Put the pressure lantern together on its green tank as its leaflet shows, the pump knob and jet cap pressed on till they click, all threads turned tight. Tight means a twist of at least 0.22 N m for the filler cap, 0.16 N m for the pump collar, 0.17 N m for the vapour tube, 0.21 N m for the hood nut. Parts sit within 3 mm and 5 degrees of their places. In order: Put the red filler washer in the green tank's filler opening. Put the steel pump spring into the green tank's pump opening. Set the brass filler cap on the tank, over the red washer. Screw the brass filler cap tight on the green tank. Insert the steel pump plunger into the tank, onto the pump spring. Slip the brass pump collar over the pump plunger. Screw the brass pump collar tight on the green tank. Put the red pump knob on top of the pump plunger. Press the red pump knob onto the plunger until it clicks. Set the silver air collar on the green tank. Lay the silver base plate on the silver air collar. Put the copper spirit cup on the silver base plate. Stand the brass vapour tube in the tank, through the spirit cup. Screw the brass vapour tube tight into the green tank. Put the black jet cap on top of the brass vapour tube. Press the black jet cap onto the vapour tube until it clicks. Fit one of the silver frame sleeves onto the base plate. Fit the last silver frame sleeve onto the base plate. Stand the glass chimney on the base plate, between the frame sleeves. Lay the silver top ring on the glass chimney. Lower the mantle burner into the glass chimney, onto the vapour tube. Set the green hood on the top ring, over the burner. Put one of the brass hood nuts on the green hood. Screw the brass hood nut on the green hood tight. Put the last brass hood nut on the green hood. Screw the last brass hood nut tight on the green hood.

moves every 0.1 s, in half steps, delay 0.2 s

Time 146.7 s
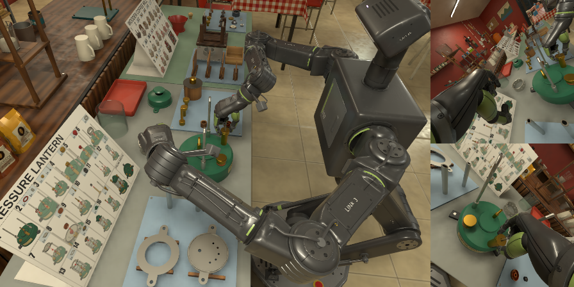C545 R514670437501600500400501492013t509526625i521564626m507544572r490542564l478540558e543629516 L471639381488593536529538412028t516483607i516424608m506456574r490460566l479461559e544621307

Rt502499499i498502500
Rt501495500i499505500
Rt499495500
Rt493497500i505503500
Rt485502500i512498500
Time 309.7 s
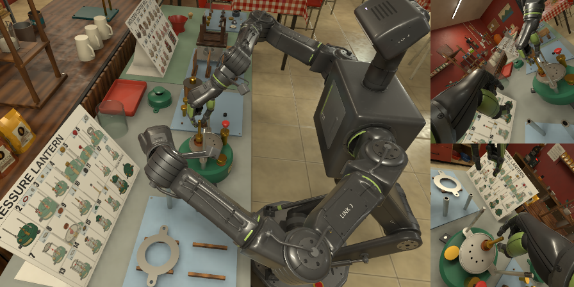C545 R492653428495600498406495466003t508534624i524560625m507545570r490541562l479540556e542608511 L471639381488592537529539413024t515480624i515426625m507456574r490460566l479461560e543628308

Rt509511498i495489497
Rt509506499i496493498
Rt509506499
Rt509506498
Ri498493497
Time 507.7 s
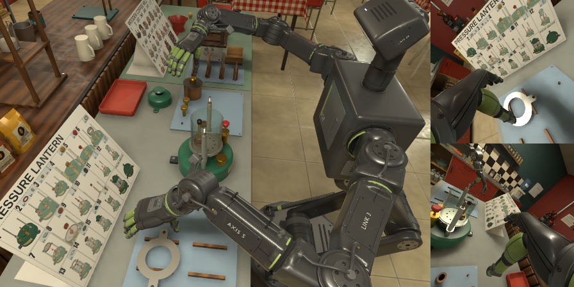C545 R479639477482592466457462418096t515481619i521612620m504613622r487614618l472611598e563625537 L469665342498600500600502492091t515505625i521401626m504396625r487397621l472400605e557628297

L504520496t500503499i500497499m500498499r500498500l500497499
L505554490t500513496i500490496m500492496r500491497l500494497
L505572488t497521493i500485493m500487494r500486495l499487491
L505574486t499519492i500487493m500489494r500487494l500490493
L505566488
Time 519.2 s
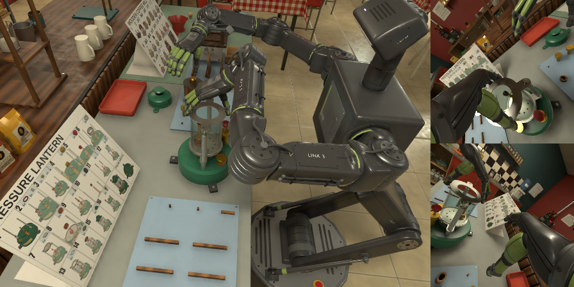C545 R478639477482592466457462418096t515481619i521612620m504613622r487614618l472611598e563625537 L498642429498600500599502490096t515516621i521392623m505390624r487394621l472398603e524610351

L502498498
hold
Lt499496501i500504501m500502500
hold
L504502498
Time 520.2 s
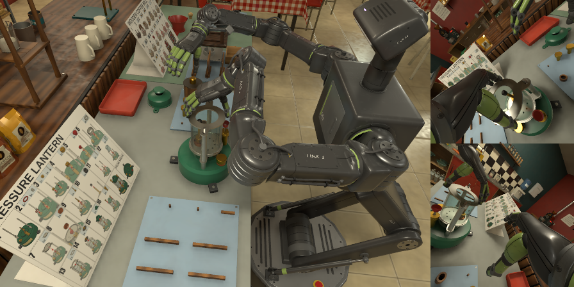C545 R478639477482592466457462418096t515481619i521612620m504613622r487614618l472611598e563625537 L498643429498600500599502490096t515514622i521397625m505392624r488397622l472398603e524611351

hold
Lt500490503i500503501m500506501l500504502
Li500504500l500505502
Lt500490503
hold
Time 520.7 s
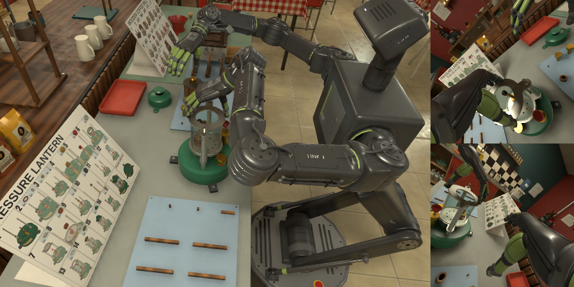C545 R479639477482592466457462418096t515481619i521612620m504613622r487614618l472611598e563625537 L499643429497600500599503490096t515512623i521400626m504395625r488397622l472400605e524611351

Rt500501501
Rt500502502i501498502m501499501r500486503l500496503
Rt500505503i502495503m501497502r501451496l502473510
Rt500506503i502494503m502495503r502435472l506439497
Rt500505502i502495502m502495502r503448448l507435468
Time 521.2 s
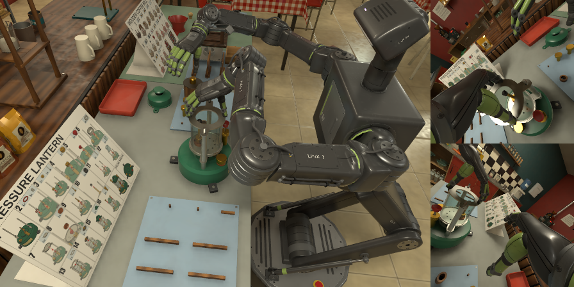C545 R479639477482592466457462418096t515481620i521612621m504613622r487610619l472610598e563625537 L498643429498600500599502490093t515507624i521403626m504397625r488397622l472404606e524611351

Rr502477456l505461456
Rm500498501l501490468
Rl500500487
Rr500500498
Rl501500498
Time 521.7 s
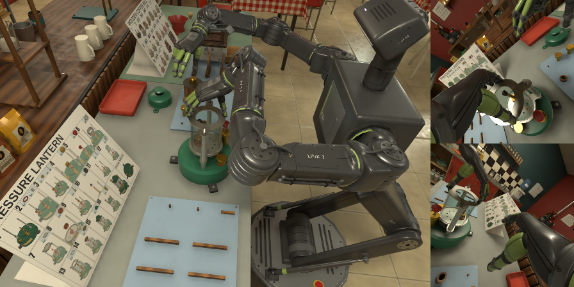C545 R479639477482592466457462418096t515488623i524606624m506607625r490540568l478538565e563625537 L498643429498600500599502490092t515507625i521403626m504397625r488397622l472404606e524611351

hold
Rl501501499 L502498498
Rl500501499
hold
hold
L502498498
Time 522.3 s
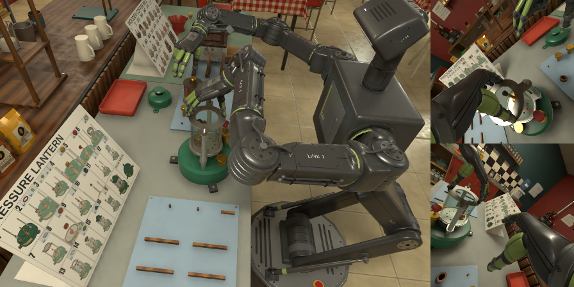C545 R478640477482592466457462418096t515488623i524606624m506606625r490540566l479539560e563625537 L498642429498600500600502490089t515504625i521403626m504397625r488397622l472404606e524610351

hold
hold
hold
L502498498
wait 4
Lt500502499i500497499m500499499r500498499l500496499
Lt500511496i500488496m500492496r500491496l500489494
Lt499518492i501481492m500487494r500486494l500484490
Lt499518492i500483492m500486494r500488494l501488492
Lt499511494r500492496l500491493
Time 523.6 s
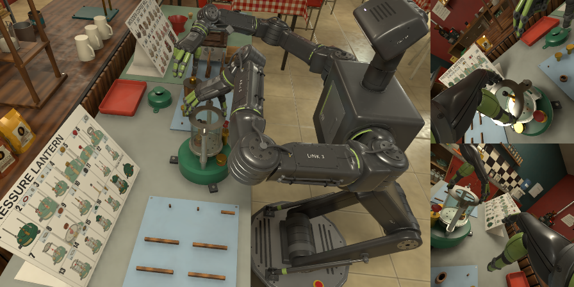C545 R478639477482592466457462418096t515488623i524606624m506606625r490540566l478539560e563625537 L498642429498600500599502490096t515509623i521396623m504393623r488392619l472396602e524610351

Lt500505497
Li500499500
hold
Lt501500500
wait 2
R504512522504516496500t500517502i500483502m500488500 L499472490502504502500
R504526546505530492500 L494448478504512504500
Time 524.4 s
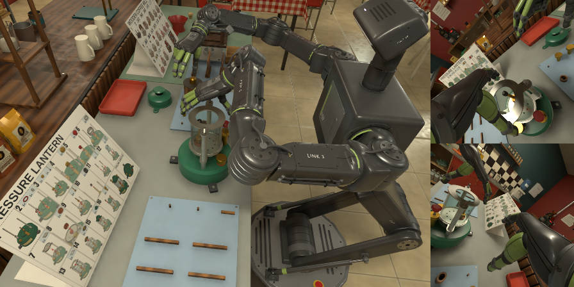C545 R478639477482592466457462418096t515488623i524606624m506606625r490540566l478539560e563625537 L498642429498600500599502490096t515524616i521382617m504382618r488381614l472386595e524610351

R506530554505534490500t500514501i500487501m500488500 L487460465504522506500
R504530552507536487500t500509500i500490500m500488500 L480484453507530507500
R502530552507536487500t500510500i500490500m500488500 L474498446509532509500
R502532552507536489500t500511500i500491500m500488500 L472504446509532509500
R502532554507536489500t500501500i500501500m500499500 L474506448507534507500
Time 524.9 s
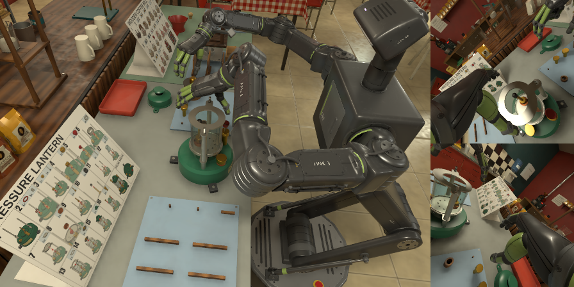C545 R479646489482595475435470431068t515506625i524587626m506590625r490540566l478539560e570625542 L495635423494600504597507475096t515524616i521382617m504382618r488381614l472386595e526611340

R502530556505536490500t501507499i500498499m500497499r500500498l501500499 L476504450507534507500
R504530554505536490500t500499499m500499499r501500500l501500500e521492508 L474504450509534509500
R502530554507536489500t500505499i500494499m500495499r500500499l500500499 L474504448509534509500
R502530552507534489500t499500500i500498500m500497500r500500501l500500501 L474504446509534509500
R502532552507534487500t500506500i500498500m500499500r499500500l500500499 L474506446509534509500
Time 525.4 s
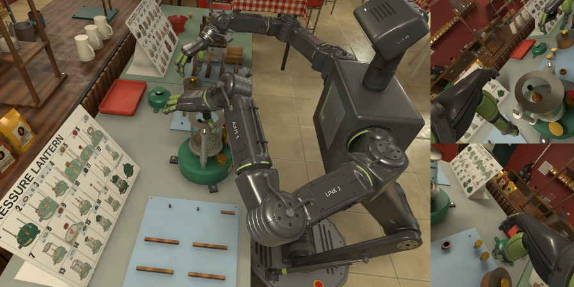C545 R480656505486598486412481456048t515516624i524579625m506580625r490540565l479539559e578624545 L487636409489598514583517446096t515524616i521382617m504382618r488381614l472386595e534621320

R502532554507536487500t500499501i500501501m500501501r500500501l500500501 L474506448507534509500
R502532554507536489500t500499500m500499501 L474504448507534509500
R502530554507534489500 L472504450507534509500
R502528550507532491500 L472504450507532509500
R501520538506524494500 L474506450507532507500
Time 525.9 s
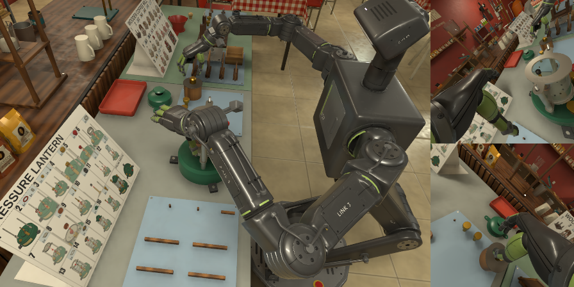C545 R480665520494600495401493488045t515518625i524577626m506578625r490540566l478539560e580624546 L479638395487596525559528425096t515524616i521382617m504382618r488381614l472386595e542629310

R502514526504516494500 L476504454507532507500
R501506512502510496500 L481502463505526508500
R502502504 L488502473502518506500
L495500484502510502500
hold
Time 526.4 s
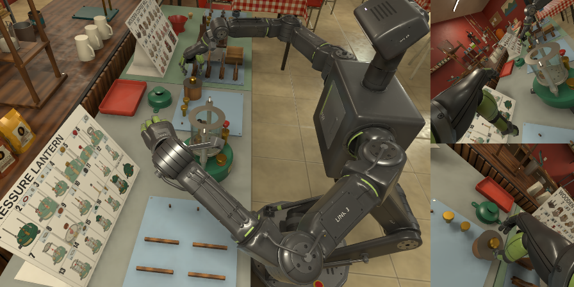C545 R480671530500600499400500508045t515517624i524577626m506577625r490540566l478539560e579625546 L472639383488593535533537413096t515524616i521382617m504382618r488381614l472386595e542634311

R502496498
hold
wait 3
R500496498
hold
hold
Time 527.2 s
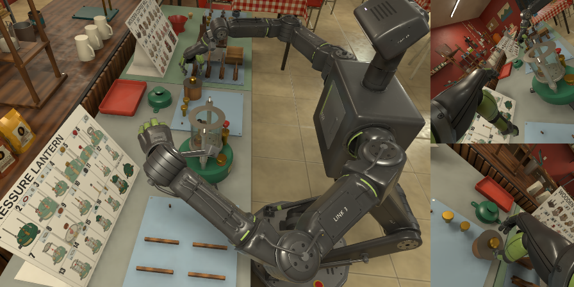C545 R480671530500600500400500508045t515517624i524577626m506577625r490540566l478539560e579625546 L471640382489593536529538412096t515524616i521382617m504382618r488381614l472386595e541634311

hold
R504510500
R506524500502502500500
R506532500e500504502
R502530500e502502498 Le500494498
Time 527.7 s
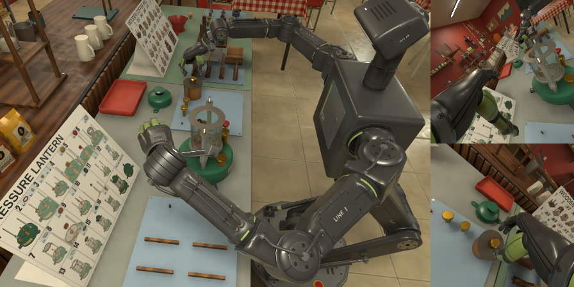C545 R480673530500600500400500508045t515517624i524577626m506577625r490540566l478539560e579625546 L471639382489593536529538412096t515524616i521382617m504382618r488381614l472386595e541634311

R502522500
R502514498
R502508498
hold
hold
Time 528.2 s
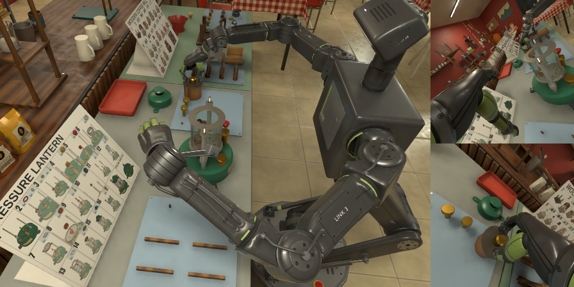C545 R481680530500600501400500509045t515517624i524577626m506577625r490540566l478539560e579626546 L471639382489593536529538412096t515524616i521382617m504382618r488381614l472386595e541633311

hold
Rt500512500i500487499m500488499
Rm500488500
Rt500511500i500487500m500488500
Rt500498500i500495500m500495500
Rt500502499i499499499m500499499r500500499l501500499
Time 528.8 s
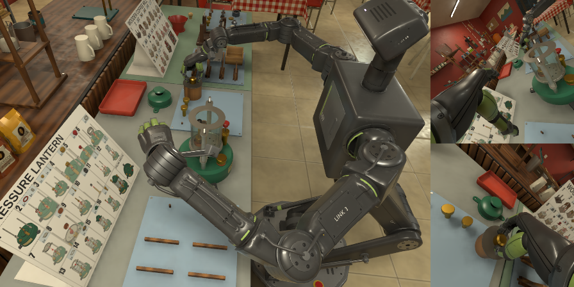C545 R481680530500600501400500509026t515526625i524566625m506567625r490540566l478539560e579626546 L471639382489593536529538412096t515524616i521382617m504382618r488381614l472386595e541634311

Rt501510497i499498498m500498498r500500497l501500498
Rt502516496i499497499m500496498l501500497
Ri499495499m500495498r500500497
Ri499493499m500493498r500500497l501500497
Rt501513497i499493498r500500497
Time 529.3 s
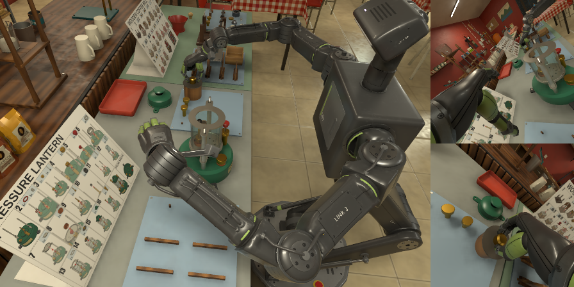C545 R481680530500600501400500509024t515527624i524566625m506566625r490540564l479539558e579626546 L471639382489593536529538412096t515524616i521382617m504382618r488381614l472386595e541634311

Rr500500497l500500498
Rt500511498m500494498r500500497l500500498
Rt500509498i499496499m500496498l500500498
R502490500r500501497l500501498
R502480500l500501498
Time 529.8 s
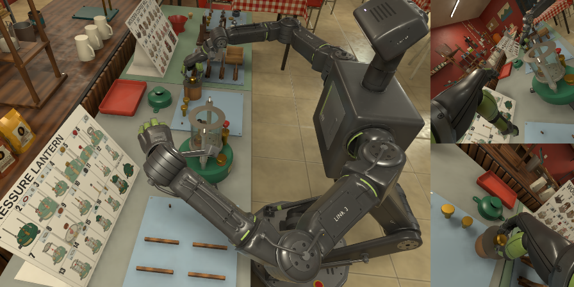C545 R481680530500600501400500509023t515527624i524565625m506565625r490540559l479539554e579626546 L471639382489593536529538412096t515524616i521382617m504382618r488381614l472386595e541634311

R502468500
R502462498r499501499l500501499
R502458498
R502458498t501512497i500494498m500494498r500502499l500501499
R502458498t501513497
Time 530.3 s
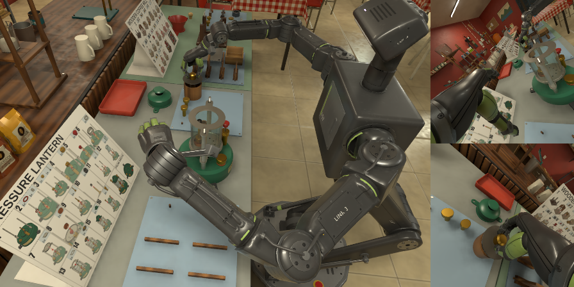C545 R481674530500600500400500509024t515527624i523565625m506566625r490541557l478541551e579625546 L471639382489593536529538412096t515524616i521382617m504382618r488381614l472386595e541634311

R502458498t501514496m500493497r500502499
R502456498m500493498
R502452494500498500500
R503450482t501513497
R501450466500496500500
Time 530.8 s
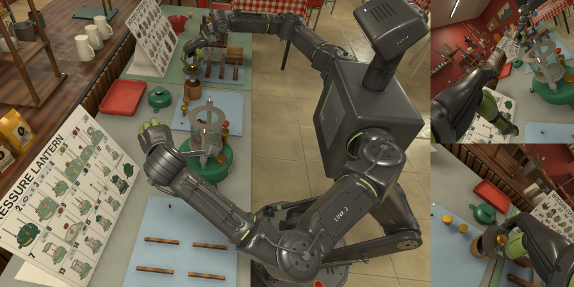C545 R481663530500600500400500509023t515527624i524565625m506566625r490543556l478542551e579622546 L471639382489593536529538412096t515524616i521382617m504382618r488381614l472386595e541634311

R500456448500494500500e485478491
R499460432500492500500
R500464422502490500500
R499468418500490500500
R500468420500492500500
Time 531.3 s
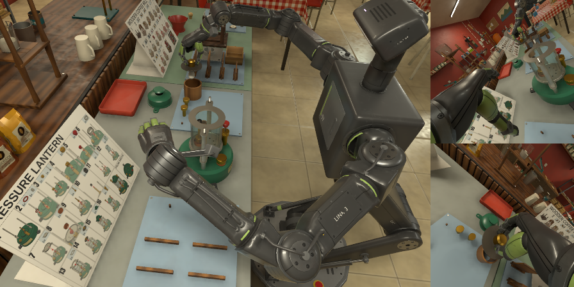C545 R480653519500600500400500504023t515527624i524565625m507566625r490543556l478542551e575618544 L471640382489593536529538412096t515524616i521382617m504382618r488381614l472386595e541634311

R500468420500492500500
R502468420500490502500
R504468419500490500500
R508470419500490500500e468474472
R510470419500490500500
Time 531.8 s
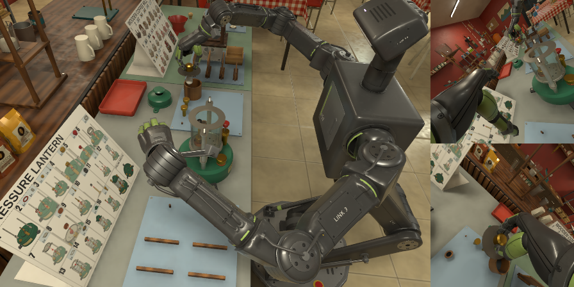C545 R480644495500600501400500494023t515527624i524565625m507566625r490543556l478542551e566614539 L471640382489593536529538412096t515524616i521382617m504382618r488381614l472386595e541634311

R512468421500490500500
R516468420498490500500
R518468422498490500500
R520468424500490500500
R524468424500490500500
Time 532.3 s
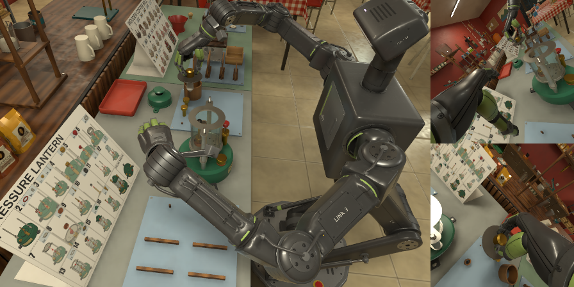C545 R482636472500600500401500485023t515527624i524565625m507566625r490543556l478542551e558608531 L471640381489593536529538412096t515524616i521382617m504382618r488381614l472386595e542634311

R526468424500492500500e477470464
R528470424500492500500
R530470425500490500500
R532470427500490500500
R532468427500490500500
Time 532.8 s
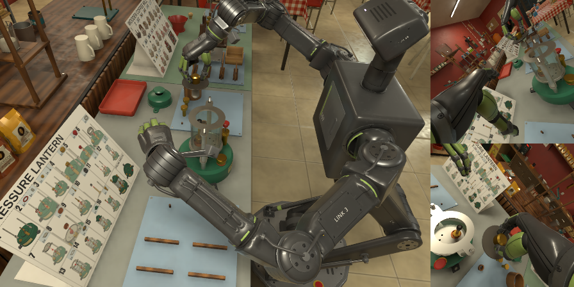C545 R487629453500600501403500477023t515527624i524565625m507566625r490543556l478542551e551601521 L471639381489593536529538412096t515524616i521382617m504382618r488381614l472386595e542633311

R530474429500490500500
R529482435500492500500
R526496444498494500500t502513497m499492497e487486467
R521516456498494500500e490494477
R516530473
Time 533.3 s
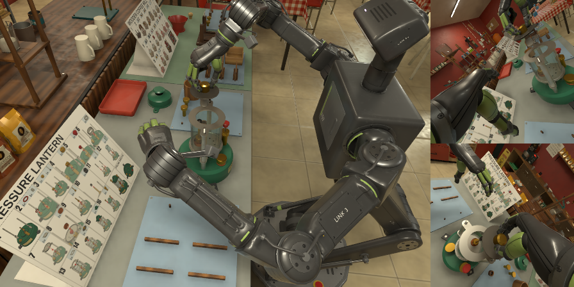C545 R496622431500600501405500468023t515527624i524565625m506566625r490543556l478542551e546595509 L471640381489593536529538412096t515524616i521382617m504382618r488381614l472386595e542633311

R509536491500498500500
R502532502
R500522504
R502514502
hold
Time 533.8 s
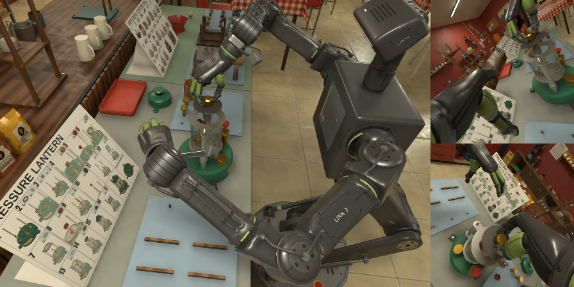C545 R498630426500600501406500466023t516527624i524565625m506565625r490543556l478542551e543597507 L471640381489593536529538412096t515524616i521382617m504382618r488381614l472386595e541633311

hold
hold
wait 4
R504498504t500513497i498494499
R504498506
hold
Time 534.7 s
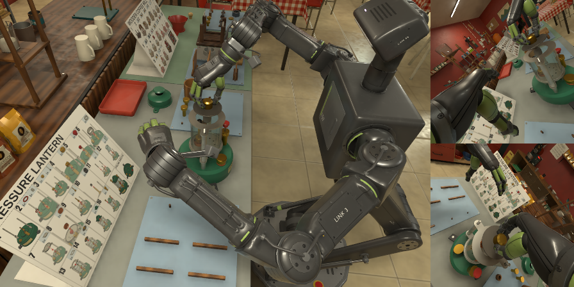C545 R498632426500600501406500466023t516527624i524565625m506565625r490543556l478542551e543598507 L471640381489592536529538412096t515524616i521382617m504382618r488381614l472386595e542633311

hold
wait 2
R500496502498500500500
R500500502496500500500t499513496
R502504502
R502506502
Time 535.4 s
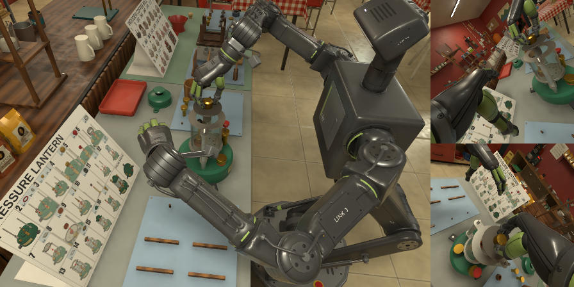C545 R498632427500600500406500466023t516527624i524565625m505565625r490543556l478542551e543598508 L471640381489592536529538412096t515524616i521382617m504382618r488381614l472386595e542633311

R502506502
R502506502
R502506504
R502508504
R502508502
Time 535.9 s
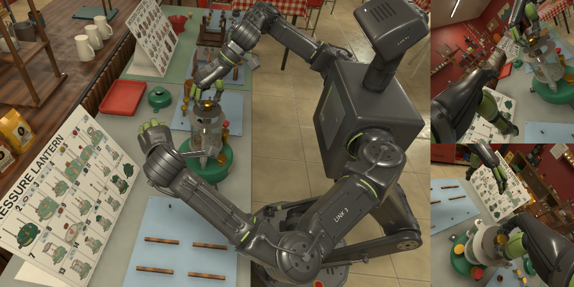C545 R498635426500600499406500466023t514527624i524565625m505565625r490543556l478542551e543600508 L471640381489592536529538412096t515524616i521382617m504382618r488381614l472386595e542633311

R504506502
R504506502
R502506502
R502506502
R502504502
